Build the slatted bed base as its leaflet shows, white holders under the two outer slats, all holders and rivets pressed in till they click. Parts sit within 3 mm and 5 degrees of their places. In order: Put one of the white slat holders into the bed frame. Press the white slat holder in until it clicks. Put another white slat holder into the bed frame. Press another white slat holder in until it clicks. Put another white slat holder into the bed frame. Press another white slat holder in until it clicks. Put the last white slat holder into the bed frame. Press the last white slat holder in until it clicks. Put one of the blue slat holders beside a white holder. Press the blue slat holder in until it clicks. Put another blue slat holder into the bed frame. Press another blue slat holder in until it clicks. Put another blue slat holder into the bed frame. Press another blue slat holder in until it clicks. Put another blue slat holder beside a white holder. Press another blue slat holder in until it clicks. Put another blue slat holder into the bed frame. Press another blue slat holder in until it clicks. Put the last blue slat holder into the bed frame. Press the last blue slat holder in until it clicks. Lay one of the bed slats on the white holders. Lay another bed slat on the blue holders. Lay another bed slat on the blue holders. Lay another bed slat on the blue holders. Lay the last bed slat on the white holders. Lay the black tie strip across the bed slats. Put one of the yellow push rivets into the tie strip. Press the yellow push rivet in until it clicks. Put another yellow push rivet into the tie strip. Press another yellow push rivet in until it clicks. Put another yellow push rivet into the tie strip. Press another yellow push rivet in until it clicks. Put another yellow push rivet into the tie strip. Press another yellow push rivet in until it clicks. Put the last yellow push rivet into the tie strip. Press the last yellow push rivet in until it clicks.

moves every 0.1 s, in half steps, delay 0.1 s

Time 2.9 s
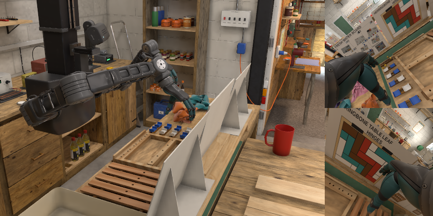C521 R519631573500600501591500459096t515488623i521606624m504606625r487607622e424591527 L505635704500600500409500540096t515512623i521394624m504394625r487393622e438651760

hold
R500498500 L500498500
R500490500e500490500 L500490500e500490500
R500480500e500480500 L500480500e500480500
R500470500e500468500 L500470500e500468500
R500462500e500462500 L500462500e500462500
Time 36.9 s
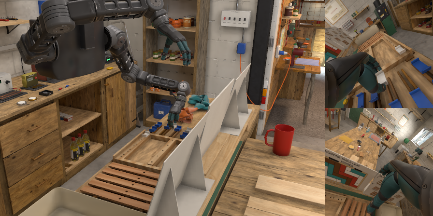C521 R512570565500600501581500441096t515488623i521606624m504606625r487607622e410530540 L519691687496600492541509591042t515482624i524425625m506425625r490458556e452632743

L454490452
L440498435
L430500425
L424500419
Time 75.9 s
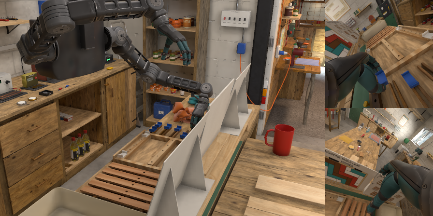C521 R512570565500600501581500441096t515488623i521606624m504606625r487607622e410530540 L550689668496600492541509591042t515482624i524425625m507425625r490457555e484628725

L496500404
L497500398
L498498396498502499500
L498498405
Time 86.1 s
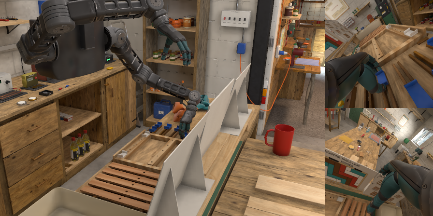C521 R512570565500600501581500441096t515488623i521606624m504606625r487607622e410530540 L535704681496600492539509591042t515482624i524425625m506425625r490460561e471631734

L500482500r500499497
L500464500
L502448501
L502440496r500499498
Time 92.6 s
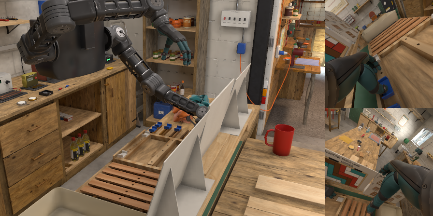C521 R513570565500600501581500441096t515488623i521606624m504606625r487607622e410530540 L540700605497600493541508591050t519486624i524421625m506421625r490460566e487632683

L493524505t491498500
L493516505
L493504505t490498500
L495490502t490498500
L499474502
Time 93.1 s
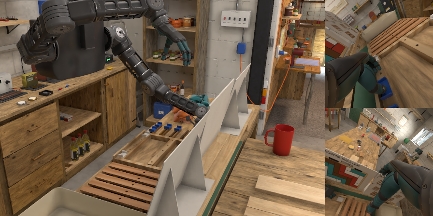C521 R512570565500600501581500441096t515488623i521606624m504606625r487607622e410530540 L538700606497600493541508591049t513485625i524421625m506421625r490460566e487632684

L503462504t501500500
L499462511t506504500i500497500m500497500
L497470521
L496480537t504504500
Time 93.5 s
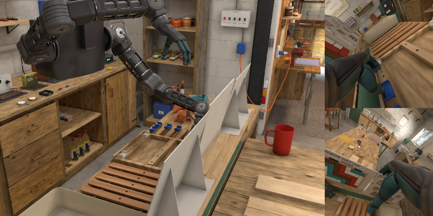C521 R512570565500600501581500441096t515488623i521606624m504606625r487607622e410530540 L538693607496600491542509590052t512486625i524420625m506420625r490460566e487633688

L493490558
L492496576
L490500593
L489502603
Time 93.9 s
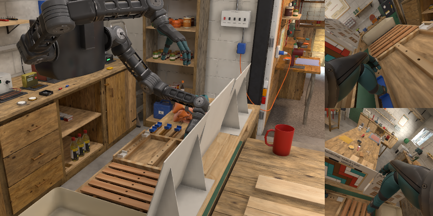C521 R512570565500600501581500441096t515488623i521606624m504606625r487607622e410530540 L537691620496600491542510590056t515489625i524418625m506418625r490460566e484635699

L489502608
L489502608
L489500608
L489500608
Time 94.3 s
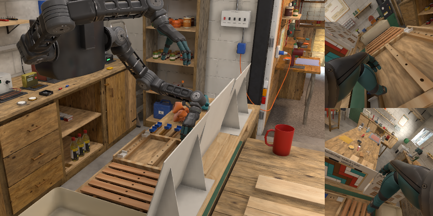C521 R512570565500600501581500441096t515488623i521606624m504606625r487607622e410530540 L535691642496600491542510590056t515489625i524418625m506418625r490460566e479635716

L489500608502498501500
L489502608
L488502610
L488500610
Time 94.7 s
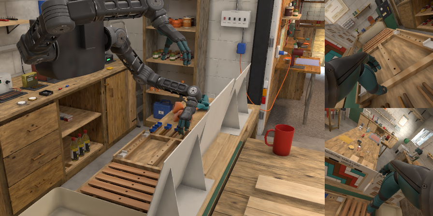C521 R512570565500600501581500441096t515488623i521606624m504606625r487607622e410530540 L532691665496600492541509591056t515489625i524418625m506418625r490460566e472632732

L489500608
L489502606
L490502602
L489500594e477472542
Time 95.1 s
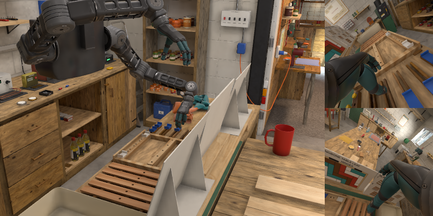C521 R512570565500600501581500441096t515488623i521606624m504606625r487607622e410530540 L530691687496600491541509591056t515489625i524418625m506418625r490460566e466627744

L489504578e483476532
L493508562
L495522543
L498530529500498500500
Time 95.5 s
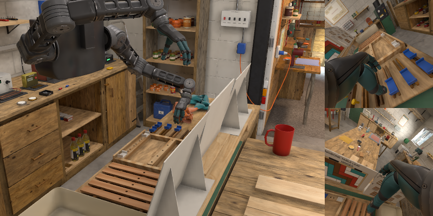C521 R512570565500600501581500441096t515488623i521606624m504606625r487607622e410529540 L528692702496600491541509591056t515489625i524418625m506418625r490460566e462622750

L497532514
L500524504
L500514500
hold
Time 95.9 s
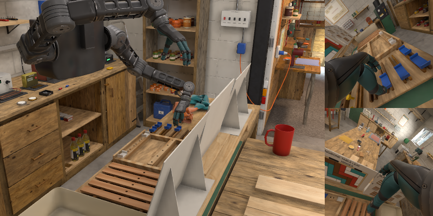C521 R512570565500600501581500441096t515488623i521606624m504606625r487607622e410529540 L528698705496600491540510591056t515489625i524418625m506418625r490460566e462623749

hold
hold
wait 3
L501514498
L499528497
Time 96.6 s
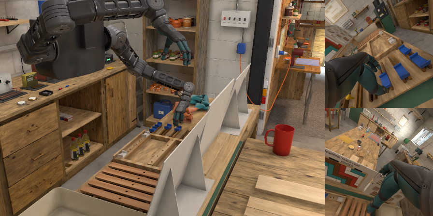C521 R512570565500600501581500441096t515488623i521606624m504606625r487607622e410529540 L528699705496600491540509591056t515489625i524418625m506418625r490460566e462623749

L499532497
L498524499
L500514500
hold
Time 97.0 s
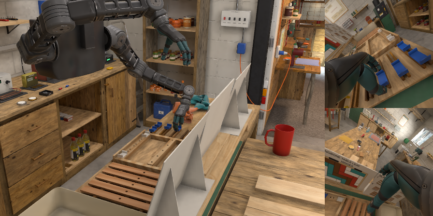C521 R512570565500600501581500441096t515488623i521606624m504606625r487607622e410529540 L528704705496600491540509591056t515489625i524418625m506418625r490460566e463625747

hold
Lt500494500i500505500m500505500
hold
Li500505500m500505500
Lt500496500i500505500m500505500
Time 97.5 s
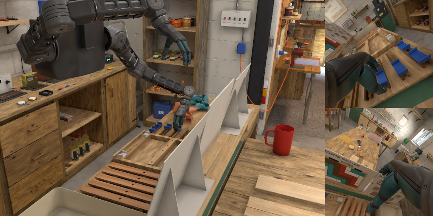C521 R512570565500600501581500441096t515488623i521606624m504606625r487607622e410529540 L528705705496600491540509591048t515485625i524422625m506422625r490460566e463626746

Lt500500499i500505500m500505500
Lt500499500i499500500m500501500
Lt501490499i500502500m500502499r500500499
Lt501481497i499505499m500505498r500500497
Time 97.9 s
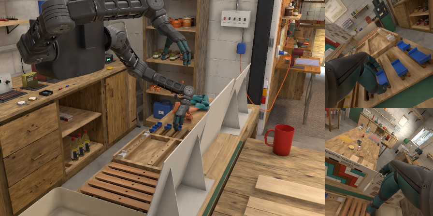C521 R512570565500600501581500441096t515488623i521606624m504606625r487607622e410529540 L528704705496600491540509591045t515485625i524425625m506425626r490460566e463626746

Lt501478495i499509498m500509497
Li499510498m500510497r500500497
Lt501480496i499512498m500512497r500500497
hold
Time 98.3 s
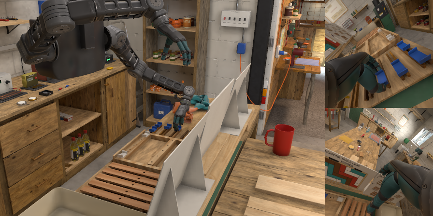C521 R512570565500600501581500441096t515488623i521606624m504606625r487607622e410529540 L528705705496600491540509591042t515481624i523424625m506424625r490460563e463626746

Lr500500497
L500496500
L500482500i499510498m500510497r500499497
L500462500
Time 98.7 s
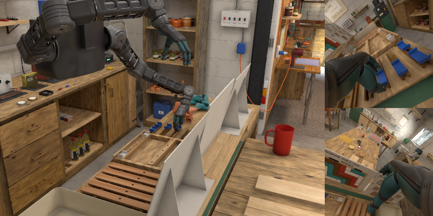C521 R512570565500600501581500441096t515488623i521606624m504606625r487607622e410529540 L528704705496600491540509591042t515482624i523426625m506425625r490460559e463626746

L500446500
L500438496r500499499
L502446485
L502460471
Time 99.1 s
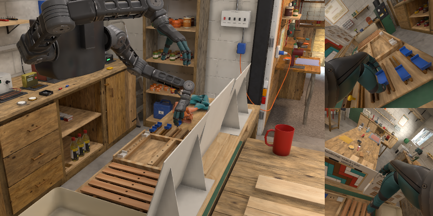C521 R512570565500600501581500441096t515488623i521606624m504606625r487607622e410529540 L528694704497600492540509591042t515482624i523426625m507425625r490459557e461622750

L502476451r500499499
L504488434
L506496414
L508500399
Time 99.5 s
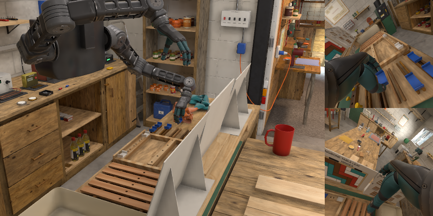C521 R512570565500600501581500441096t515488623i521606624m504606625r487607622e410529540 L528688695496600492540509591042t515482624i523426625m507425625r490457556e462622750

L508500390
L508500390
L508500390498498499500
L506500389
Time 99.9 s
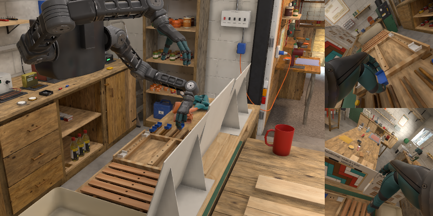C521 R512570565500600501581500441096t515488623i521606624m504606625r487607622e410529540 L530688674496600492540509591042t515482624i523426625m507425625r490457556e468628741

L507500388
L508498390
L508498390
L508500390
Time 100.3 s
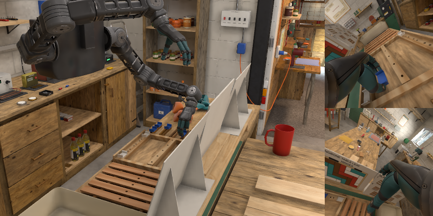C521 R512570565500600501581500441096t515488623i521606624m504606625r487607622e410529540 L531688651496600491540509591042t515482624i523426625m507425625r490457556e475633728

L508500390
L508500390
L508500390
L507500392
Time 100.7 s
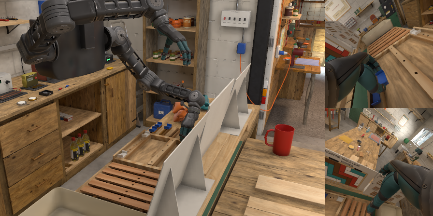C521 R512570565500600501581500441096t515488623i521606624m504606625r487607622e410529540 L533688628496600491539509591042t515482624i523426625m507425625r490457556e481635711

L506498398498500499500
L506500410
L504506427
L503514445
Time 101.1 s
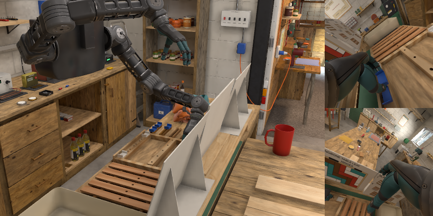C521 R512570565500600501581500441096t515488623i521606624m504606625r487607622e410529540 L534688607496599491539510591042t515482624i523426625m507425625r490457556e485634693

L502528463
L502536476
L501534489
L499526497
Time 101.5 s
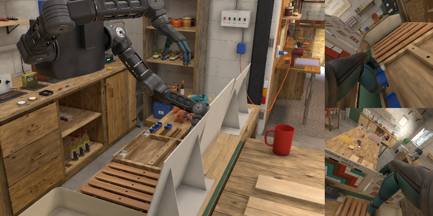C521 R512570565500600501581500441096t515488623i521606624m504606625r487607622e410529540 L535693598496599491539510591042t515482624i523426625m507425625r490457556e486633684

L500516500
hold
hold
hold
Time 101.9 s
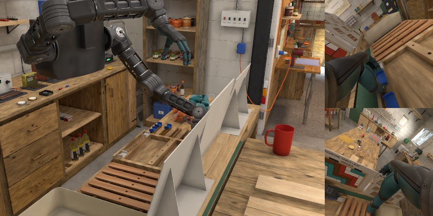C521 R512570565500600501581500441096t515488623i521606624m504606625r487607622e410529540 L535697597496599490539510591042t515482624i523426625m507425625r490457556e486632682

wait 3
L500500500500504500500
L500502500500508500500
L501504498
L501506498
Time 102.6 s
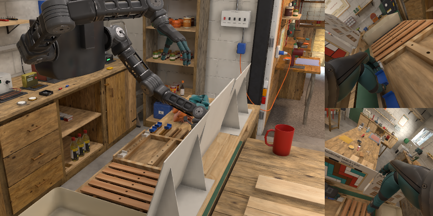C521 R512570565500600501581500441096t515488623i521606624m504606625r487607622e410529540 L535697597496599491542510590042t515482624i523426625m507425625r490457556e486632681

L500508500t502478495i500510498m499510497
L500508500
L500510500
L500508500
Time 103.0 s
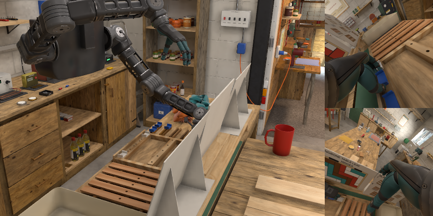C521 R512570565500600501581500441096t515488623i521606624m504606625r487607622e410529540 L535699597496599491543510590042t515482624i524426625m506425625r490457556e487632680

L500504500
L500502500
hold
hold
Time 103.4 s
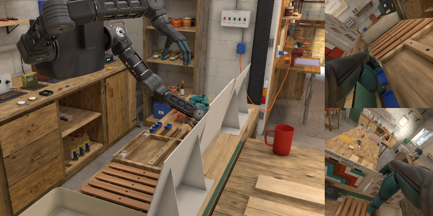C521 R512570565500600501581500441096t515488623i521606624m504606625r487607622e410529540 L535700597496599491543510590042t515482624i524426625m506425625r490457556e487631679

L500502500t501484497i499507499m499508498
L500506500t500494500i500502500m500503500
L500506500t500501500i500499500m500499500
Lt500503500i500497500m500497500
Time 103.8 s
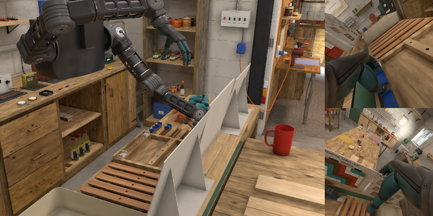C521 R512570565500600501581500441096t515488623i521606624m504606625r487607622e410529540 L535701597496599491543510590044t515483625i524425625m506425625r490457556e487631679

L500490500t500503500i500497500m500496500
L498480499
L497472496m500499500r500501502
L494472490i500499500r500501505
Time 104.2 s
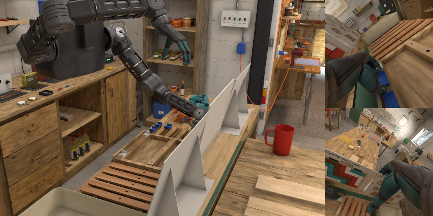C521 R512570565500600501581500441096t515488623i521606624m504606625r487607622e410529540 L535698597496599491543510590050t515486625i524422625m506421625r490457556e487632680

L487484474t500499500r500503506
L482498463r500502506
L484512471r500501505
L493520487
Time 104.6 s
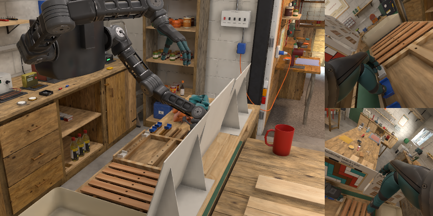C521 R512570565500600501581500441096t515488623i521606624m504606625r487607622e410529540 L532696591496599491543510590050t515486625i524421625m506421625r490460563e486632679

L500526500
L500526500r500500501
L500524500
L499524502
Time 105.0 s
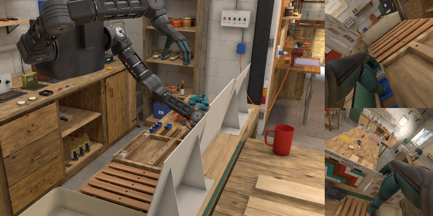C521 R512570565500600501581500441096t515488623i521606624m504606625r487607622e410529540 L532700591496599490542510590050t516486625i524421625m506421625r490460566e486631675

L496526503
L494526503t496499500
L493526505t494499500
Lt493499500
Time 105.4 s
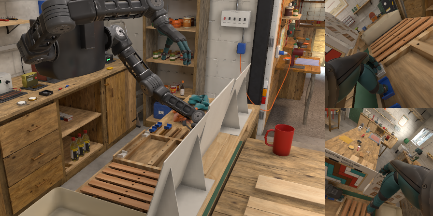C521 R513570565500600501581500441096t515488623i521606624m504606625r487607622e410529540 L533700590497600492542509590050t520486624i524421625m506421625r490460566e486630674

Lt492499500
Lt491498500
L492524507
L492514507t490498500
L493504505t490498500
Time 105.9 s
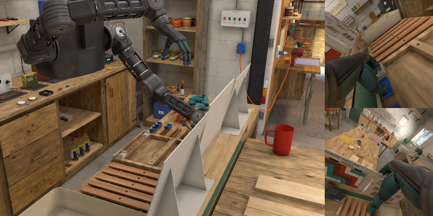C521 R513570565500600501581500441096t515488623i521606624m504606625r487607622e410529540 L533700590497600493542508590050t518486624i524421625m506421625r490460566e486630674

L495490504t490498500
L499474502
L500462504t501500500
L497462510t506504500i500496500m500496500
